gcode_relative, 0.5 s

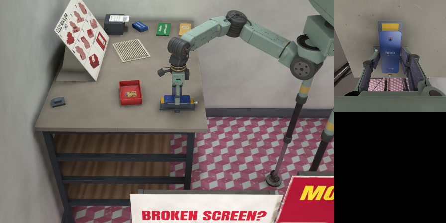R 783 -14 53, -1 0 -100, -14 -99 0, 52. Base. Camera 1021 1233 1034, -12 -76 -64, -99 14 1

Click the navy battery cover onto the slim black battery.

G91 G1 X-9.9 Y-0.1 Z59.9
